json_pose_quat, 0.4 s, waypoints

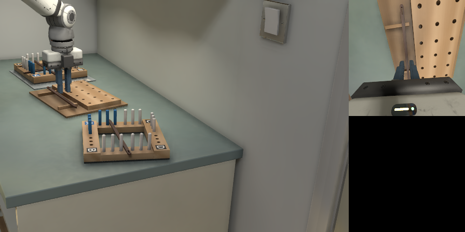R 584 341 856, 0 0 -100, 100 5 0, 14. Base. Camera 107 -962 1303, 53 77 -36, 83 -55 5
{"arm": {"position": [0.584, 0.341, 0.856], "rotation": [0.003, 0.689, 0.725, 0.000], "gripper": 0.014}, "base": [0.000, 0.000, 0.000]}

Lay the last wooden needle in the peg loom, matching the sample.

{"arm": {"position": [0.582, 0.341, 0.831], "rotation": [0.002, 0.689, 0.724, 0.002]}}
